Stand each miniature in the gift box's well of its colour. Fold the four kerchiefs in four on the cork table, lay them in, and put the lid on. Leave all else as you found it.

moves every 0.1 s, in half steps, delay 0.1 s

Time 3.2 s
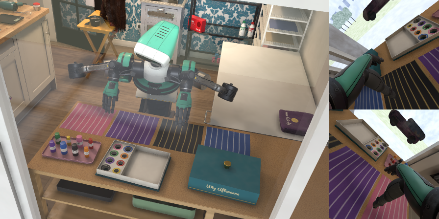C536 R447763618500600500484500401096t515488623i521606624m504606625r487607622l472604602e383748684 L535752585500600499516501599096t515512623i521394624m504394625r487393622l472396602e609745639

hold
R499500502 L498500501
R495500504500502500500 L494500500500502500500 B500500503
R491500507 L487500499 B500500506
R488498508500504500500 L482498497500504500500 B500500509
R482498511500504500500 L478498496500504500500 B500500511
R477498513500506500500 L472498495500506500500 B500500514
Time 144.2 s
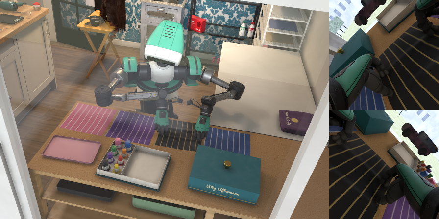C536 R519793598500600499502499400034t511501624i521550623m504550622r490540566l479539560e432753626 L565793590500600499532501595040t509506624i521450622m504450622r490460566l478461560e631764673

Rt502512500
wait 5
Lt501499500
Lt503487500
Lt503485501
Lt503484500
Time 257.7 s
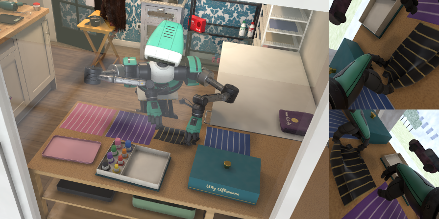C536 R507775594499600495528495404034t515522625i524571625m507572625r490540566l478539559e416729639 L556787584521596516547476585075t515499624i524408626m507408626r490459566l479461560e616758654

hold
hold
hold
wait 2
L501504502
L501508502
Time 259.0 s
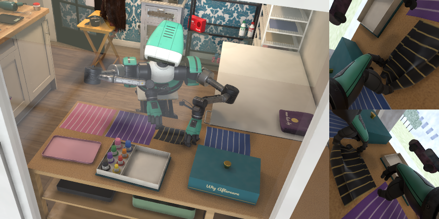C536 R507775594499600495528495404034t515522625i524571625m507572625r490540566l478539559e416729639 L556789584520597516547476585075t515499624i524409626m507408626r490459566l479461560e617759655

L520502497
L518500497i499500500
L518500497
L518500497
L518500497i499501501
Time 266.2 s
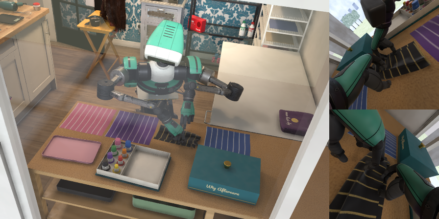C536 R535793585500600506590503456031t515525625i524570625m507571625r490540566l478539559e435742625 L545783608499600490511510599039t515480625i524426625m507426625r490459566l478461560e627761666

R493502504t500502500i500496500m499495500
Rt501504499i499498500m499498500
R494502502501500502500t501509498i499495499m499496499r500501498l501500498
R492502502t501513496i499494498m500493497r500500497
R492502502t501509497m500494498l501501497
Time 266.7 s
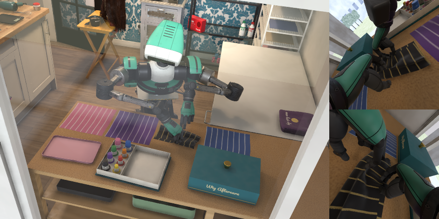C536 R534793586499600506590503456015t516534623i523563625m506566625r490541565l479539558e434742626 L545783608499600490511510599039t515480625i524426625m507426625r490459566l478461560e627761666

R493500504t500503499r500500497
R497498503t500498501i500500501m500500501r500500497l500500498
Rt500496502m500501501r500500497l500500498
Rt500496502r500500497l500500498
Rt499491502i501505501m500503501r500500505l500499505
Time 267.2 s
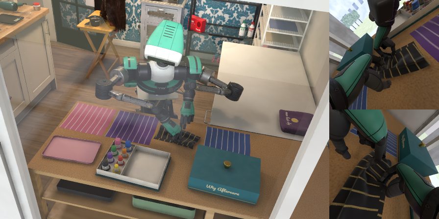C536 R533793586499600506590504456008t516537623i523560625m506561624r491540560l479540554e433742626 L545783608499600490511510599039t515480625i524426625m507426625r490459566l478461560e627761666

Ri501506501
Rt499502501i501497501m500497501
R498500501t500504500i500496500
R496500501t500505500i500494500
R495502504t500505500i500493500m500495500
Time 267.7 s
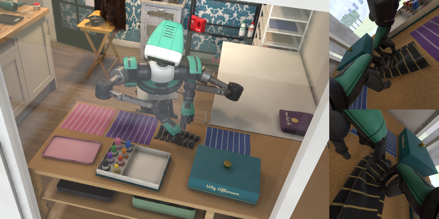C536 R532793586499600506590504456010t515535624i524560626m506560625r491540566l479539560e433742626 L545783608499600490511510599039t515480625i524426625m507426625r490459566l478461560e627761666

R493502504i500494500m500495500
R492502502t500504500i499492499m500495500
R494502502t500505500i499491498m500495500
Rm500495500
Rt500506500i499494499m500494500
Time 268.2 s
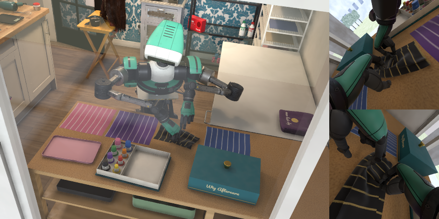C536 R531793586499600506590503456000t515540625i525552626m506554626r491540566l479539560e432742627 L545783608499600490511510599039t515480625i524426625m507426625r490459566l478461560e627761666

Rt501507499m500494499
Rm500494499
Rt501508497i498495498m500496498l500500499
Rt502514495i498493497m499496497r500500498l500500498
Rt503518494i497491497m499495497r500500497l501500497
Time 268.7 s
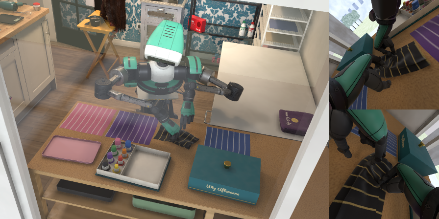C536 R531792586499600506590503456000t513540625i524550625m506548625r491540565l479539559e432742627 L545783608499600490511510599039t515480625i524426625m507426625r490459566l478461560e627761666

hold
Rr500500497l501501497
Rm500495497r500500497
Rl500500498
Rr499500497l500500498
Rl500500498 L496504499500502500500
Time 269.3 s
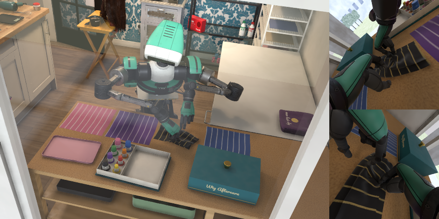C536 R531793587499600506590504456000t513541625i524550626m506548625r491540560l479540555e431742627 L545783608499600490511510599039t515480625i524426625m507426625r490459566l478461560e627761666

Rr500501497l500501498 L491510496502504499500
Rr500501498l500501498 L486518494504506499500
L483524492506508500500
Rr500501499l500501499 L488530495
L496532499
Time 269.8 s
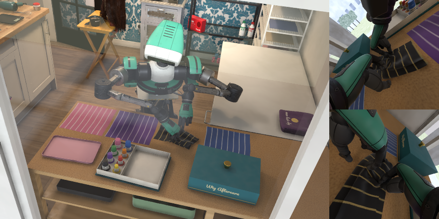C536 R531793587499600506590504456000t513541625i525550626m506548625r490541557l478541552e432742627 L542786607499600493515508599039t515480625i524426625m507426625r490459566l478461560e625763664

Rr500502499 L501524502e504504505
L500514500
L500506500
hold
hold
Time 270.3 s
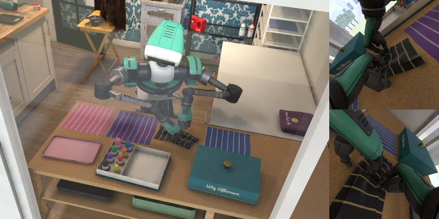C536 R531793587499600506590504456000t513541625i525550626m506548625r490543556l478542551e431742627 L542792607499600493516507599039t515480625i524426625m507426625r490459566l478461560e625764665

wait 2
Lt500494500i500505500m500505500
L501500502
Lt500494500i500505500m500505500
L501500504t500495500i500505500m500505500
Lt500496500i500505500m500505500
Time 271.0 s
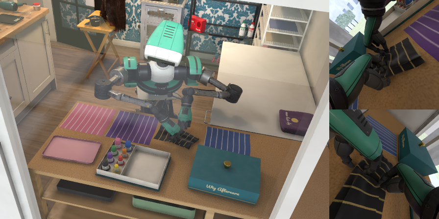C536 R531793587499600506590504456000t513541625i525550626m506548625r490543556l478542551e431742627 L542792607499600493516507599028t515474625i524431625m507432625r490459566l478461560e625764665

Lt500495500i500505500m500505500
Lt500495500i500505500m500505500
Lt499495500i500505500m500505500
Lt499495500i500505500m500505500
Lt500495500i500506500m500505500
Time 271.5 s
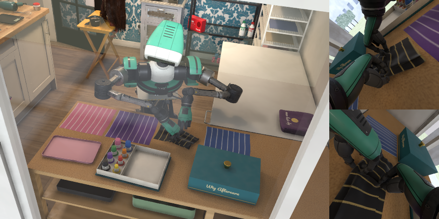C536 R531793587499600506590504456000t513541625i525550626m506548625r490543556l478542551e431742627 L542792607499600493515507599012t515467625i524439626m507440625r490459566l478461560e626764665

Lt500495500i500506500m500505500
Lt500495500i500506500m500505500
Lt500495500i500506500m500505500
L501500502t500494500i500506499m500505500
Lt500493500i500507499m500506500
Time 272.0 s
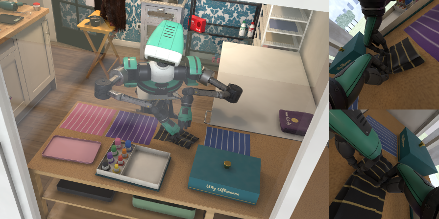C536 R531793587499600506590504456000t513541625i525550626m506548625r490543556l478542551e431742627 L542792607499600493515507599000t515460625i524448626m507447626r490459566l478461560e626764665

Lt500493499m500506499
Lt500494498i498504499m499504498
L500500500t501485495i497507497m499509496r500500498l501500498
Lt501480494i497509497m498511495r500500497
Lt502480493i497509496r500500497l501500497
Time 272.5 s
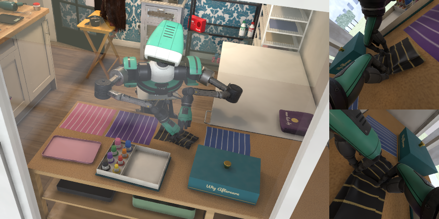C536 R531793587499600506590504456000t513541625i525550626m506548625r490543556l478542551e431742627 L542792607499600493516507599000t515460626i525450626m507449627r490459565l479461559e626764665

Lr500500497
Lr500500497l501500497
Lr500500497
R500498500t504523491i496489495m499491495 L500496500t502475490i495512495m500512493r500500497l500500498
R502492499t504526489i495487494m499490494 L500490500t503471488i495514494m500514492r500500497l500500498
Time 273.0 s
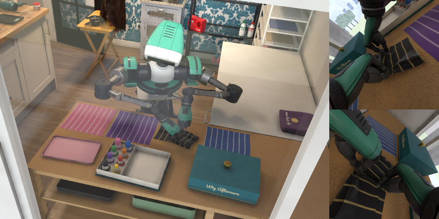C536 R531793587499600506590504456000t514541625i525550626m507548625r490543556l478542551e431742627 L542792607499600493516507599000t515459626i525450625m505450626r490460561l480461555e626764665

R504484499499498498500 L500482500l500499498
R508476498501496496500 L502474501r500499498l500499498
R508474498i498485494m503491495 L502470501i493512495r500499498
R508472498501498498500 L502470501l500499499
R507472496501498498500 L500470500r499499499
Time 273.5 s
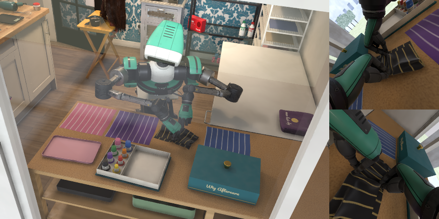C536 R533788586501600507591502458000t511542625i520552626m502548624r490543556l478542551e432742626 L542787607498600493515507599000t515458626i527452625m505451626r491459557l479460552e625763664

R507472496501496498500 L500470500r499499499l500499499
R506474498501496498500e504488501 L502472499l500499499
R506478498 L502474499r500499499
R506482498499498498500 L502478499
R504486499 L500484500
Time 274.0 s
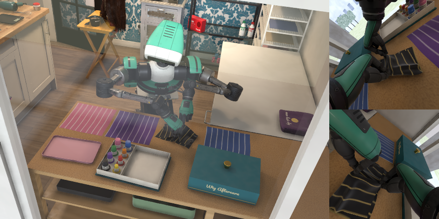C536 R534782586502600508592501460000t511542625i520551626m502548624r490543556l478542551e434740626 L543780607499600493516507599000t515458625i527452625m505451626r490458556l478458551e625760663

R502490499 L500490500r500499500
R500496500499500498500
R500498500
hold
hold
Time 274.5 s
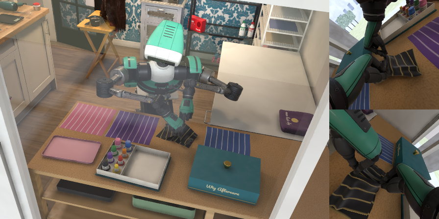C536 R535781585504600508592500461000t511542625i520551626m502548624r490543556l478542551e434740626 L543778607499600493515507599000t515458625i527452625m505451626r490457556l478458551e624759663

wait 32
R501504502 L501504502
R501508502 L500512500
R501514502 L498520501
R499516502498498501500 L498526501
R499520504 L498528501
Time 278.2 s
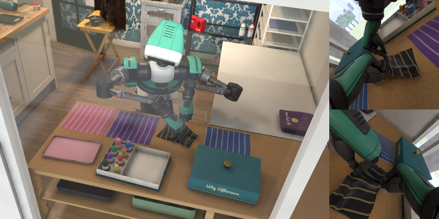C536 R535782585504600507592500461000t511543625i520551626m502547624r490543556l478542551e434740626 L542781607499600493516507599000t515458625i527452625m505451626r490457556l478458551e625760663

R499520504499498502500 L498528501
R501520504 L498528501
R501518504498498501500 L500526500e504504505
R501516504 L500524500
R499514502498500501500 L498522501
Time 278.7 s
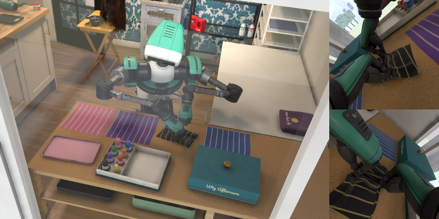C536 R535788586502600506593500462000t511543625i520551626m502547624r490543556l478542551e434742626 L542788607499600494515507599000t515458625i527452625m505451626r490457556l478458551e625763664

R501510502498500501500 L498516501
R501508502 L498512501
L500506500
hold
hold
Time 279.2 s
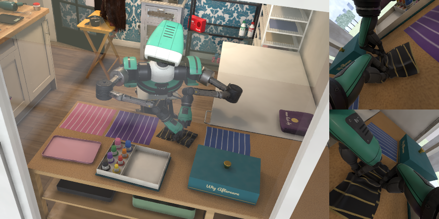C536 R535790586502600505593500462000t511543625i520551626m502547624r490543556l478542551e433743626 L542791607499600493515507599000t515458625i527452625m505451626r490457556l478458551e625764665

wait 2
Rt506522491i500487495m503493496
Rt505505497i502499499m503503499r499500503l501499502
Rt503485500i503517501m502520502r500498508l501498506
Rt502477500i501526500m501530503r500498506l501498507
Rt502474500i500525498m501523501r500499503
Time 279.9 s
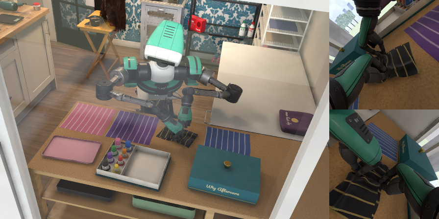C536 R535790586502600505593500462007t514537624i523558627m505559625r490541561l479540555e433743626 L542791607499600493516507599000t515458625i527452625m505451626r490457556l478458551e625764665

Rt500485499i500514498r500500502l500499502
Rt500495500i500504500r500500502l500500502
Rr500500502
Rr500500502
hold
Rr500499501
hold
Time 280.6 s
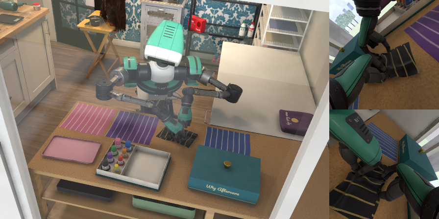C536 R535790586502600505593500462044t515517625i524577626m506576625r490540566l479539560e433743626 L542791607499600493516507599000t515458625i527452625m505451626r490457556l478458551e625764665

hold
R499500498
hold
R499498498
R499498498
R499498496
R498498494
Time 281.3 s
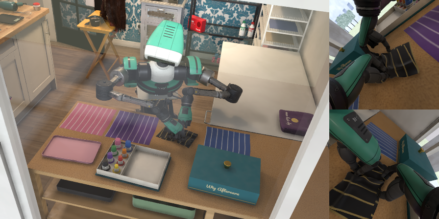C536 R535790586502600505593500462044t515517625i524577626m506576625r490540566l479539560e433743626 L542791607499600493516507599000t515458625i527452625m505451626r490457556l478458551e625764665

R498498494
R499498496
hold
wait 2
R501504502498500499500
R501508504497500497500
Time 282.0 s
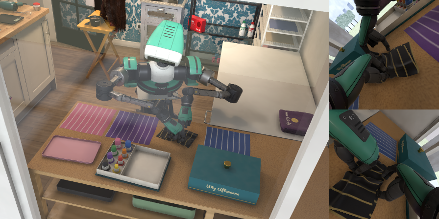C536 R535789585502600505593500462044t515517625i524577626m506576625r490540566l479539560e434744626 L542791607499600493516507599000t515458625i527452625m505451626r490457556l478458551e625764665

R499510504
R501508504
R501506502
hold
hold
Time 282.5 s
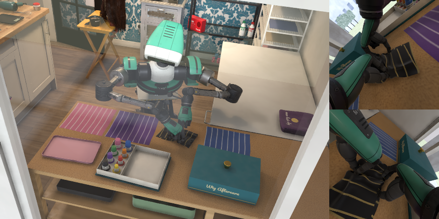C536 R535792585504600504593498462044t515517625i524577626m506576625r490540566l479539560e433745626 L542791607499600493516507599000t515458625i527452625m505451626r490457556l478458551e625764665

hold
R500502500e502496499
R500506500e500496500
R500506500e500498500
hold
hold
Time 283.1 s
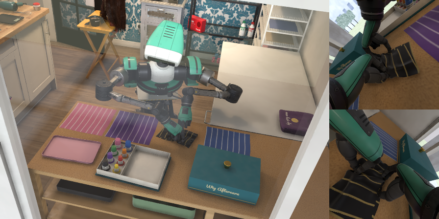C536 R535792585504600504593498462044t515517625i524577626m506576625r490540566l479539560e433744626 L542791607499600493515507599000t515458625i527452625m505451626r490457556l478458551e625764665

hold
Rt500507500i500493500m500494500
Rt500512500i500488500m500489500
Rt500505499i500498499m500499499
Rt500511498i500496499m500496499r500501498l500500498
Rt501515496i499494498m500494498r500500497
Ri499492499r500500497l501500497
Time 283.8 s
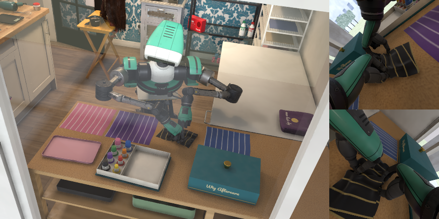C536 R535793585503600504593498462030t515525624i524570625m506571625r490540566l479539559e433744626 L542791607499600493516507599000t515458625i527452625m505451626r490457556l478458551e625764665

Rr500500497
Ri500497500m500497500r500500497l501501497
Rt500502500r500500497
Rt500502500i500498500m500498500r500500497l500500498
Ri500498500m500498500r500500497l500500498
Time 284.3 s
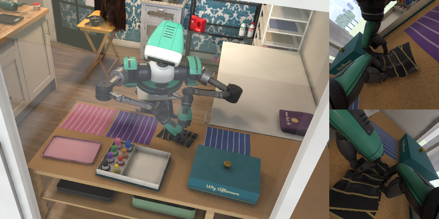C536 R535793585504600504593498462007t516539621i523561624m506562623r490540561l479540555e433744626 L542791607499600493516507599000t515458625i527452625m505451626r490457556l478458551e625764665

Rt499499501i500499500m500499500l500500498
Rt499497502m500500501r500501498l500501498
Rt499496502i500501501m500501501r499502499
Rt500497501r499502501l500501501
Rt500498501r500501502l500500502
Rt500498501r500500503l500499503
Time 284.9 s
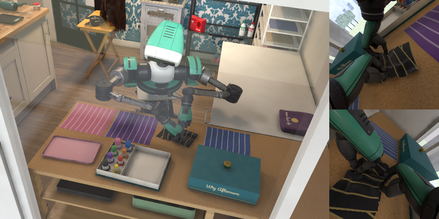C536 R535793585504600504593498462009t515537623i523560625m506561624r490542558l479541552e433744626 L542791607499600493516507599000t515458625i527452625m505451626r490457556l478458551e625764665

Ri501500500r500499503
Rt500501500i500499500m500499500r500499503l501499502
R499500502t500506498i500497499m500497499
R497500503t501511496i499494498m500495498r500501499l500500499
R495500504t501511496i499494498m500495498r500500497l500500498
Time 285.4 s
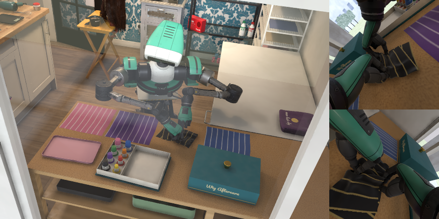C536 R535793585504600504593498462008t515537624i523559625m506560624r490541562l479540556e433744626 L542791607499600493516507599000t515458625i527452625m505451626r490457556l478458551e625764665

R495498504r500500497
R495498504r500501497l501501498
R495498504r500501497l501501498
R497500503m500499500l500501498
Rr499501498l500501498
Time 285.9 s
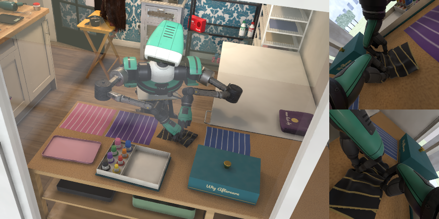C536 R533793586504600504593498462000t516544621i523557624m506555622r490542558l479540553e431744627 L542791607499600493516507599000t515458625i527452625m505451626r490457556l478458551e625764665

Ri500496499
Rt501505499l500501499
hold
Rm500499500
Ri499495498m500498500
Rt501505498
hold
R501496502t501511495i498491497m499496498 L501496502
R502490499t501513494m499495498 L501492502
R502484499502500499500i498490497 L501484502
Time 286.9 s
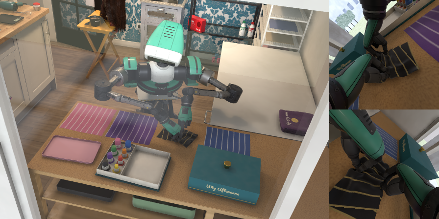C536 R533793586504600504593498462000t516545621i523557624m506553623r490543556l478542551e431744627 L542791607499600493516507599000t515458625i527452625m505451626r490457556l478458551e625764665

R502478499502500501500 L501478502
R502474499502500501500t502513494m500496498 L501474502
R502472499502500501500t502514494i499490496 L501472502
R499476498 L500474500
R500482500m500496498 L500482500
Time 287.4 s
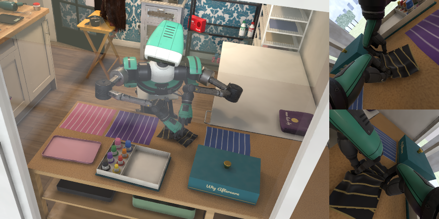C536 R534787586503600506593499462000t515545621i523556625m506552622r490543556l478542551e432743626 L542786607498600493515507599000t515458625i527452625m505451626r490457556l478458551e625762664

R500490500 L500490500
hold
R500498500
hold
hold
R502488499 L502488501
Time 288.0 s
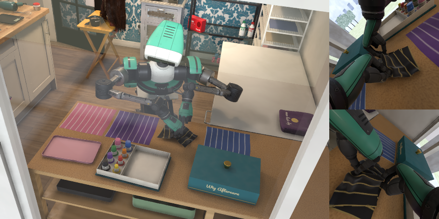C536 R534785586503600506593499462000t515546621i524556625m506552622r490543556l478542551e433742626 L542784607499600493515507599000t515458625i527452625m505451626r490457556l478458551e625761663

R506478498 L506476500
R510462497e512480499 L508462498
R512456497e515474500 L510456497500498500500
R513450494e518474499 L513452496
R515452494 L515452496
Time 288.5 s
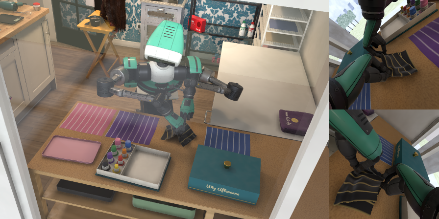C536 R536778585503600506593500462000t515546621i524556625m506552622r490543556l478542551e435739626 L544776607499600493515507599000t515458625i527452625m505451626r490457556l478458551e625759663

R521456492 L519456495
R524458489 L525456491500498500500
R528460490 L528458490
R530460490 L532462489
R530464490 L530466490
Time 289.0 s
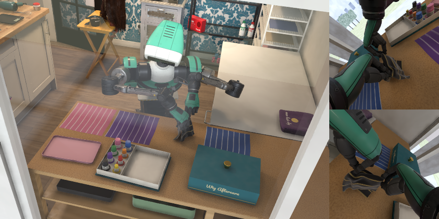C536 R542767583503600506593500463000t515546621i525556625m506552622r490543556l478542551e442735625 L550765605499600493514507599000t515458625i527452625m505451626r490457556l478458551e626754664

R526472491 L526472491e510484512
R521478492 L519478493
R513484494 L513484496
R508490498 L508492498
hold
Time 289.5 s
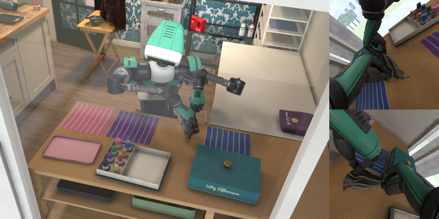C536 R547761581503600506593500463000t515546621i525556625m506552622r490543556l478542551e449732624 L555760603499600494514507599000t515458625i527452625m505451626r490457556l478458551e628751666

hold
hold
hold
hold
hold
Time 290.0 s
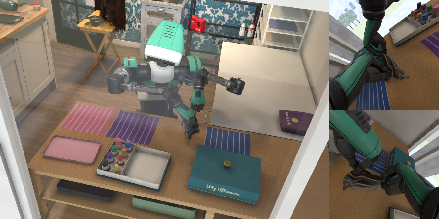C536 R547761581503600506593500462000t515546621i525556625m506552622r490543556l478542551e450732624 L555760603499600493514507599000t515458625i527452625m505451626r490457556l478458551e628751666

hold
hold
hold
hold
hold
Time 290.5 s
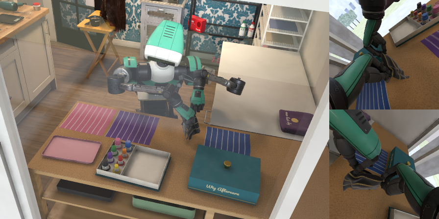C536 R547761581503600506593500462000t515546621i525556625m506552622r490543556l478542551e450732624 L555760603499600493514507599000t515458625i527452625m505451626r490457556l478458551e628751666

hold
R494506502499500496500 L495504504498500494500
R489512505497500490500 L489510505497500488500
R479520508496500485500 L481518507493500483500
R475524509493500481500 L477522508492500479500
R474528509492500479500e431528513 L475524509492500477500
